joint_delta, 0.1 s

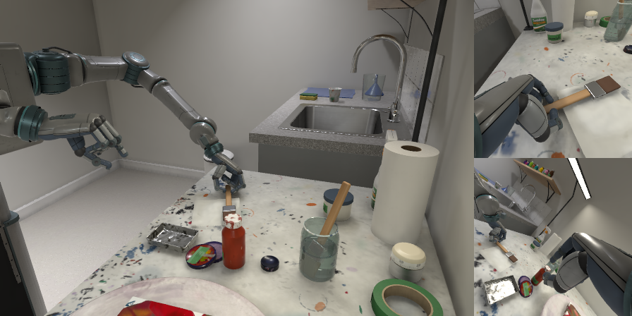R joints 136 30 47 140 -4 47 -70, 423 81 250, 36 35 -86, 61 61 51, 9, tips 15 28 122, 15 67 123, 6 37 87, -9 32 78, -19 32 71. L joints 81 91 65 98 83 23 -140, 485 430 10, 9 -49 -87, -86 -47 18, 0, tips 17 -34 104, 18 -62 105, 7 -32 69, -8 -28 64, -17 -30 57. Torso joints 838. Camera 916 -322 476, -43 82 -37, 89 46 -2

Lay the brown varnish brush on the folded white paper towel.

R500500500500500500500501t500500500i500500500m500500501r500499499l500500501 L497494496493508491498500t499495496i501507497m500500500r500500498l501500501
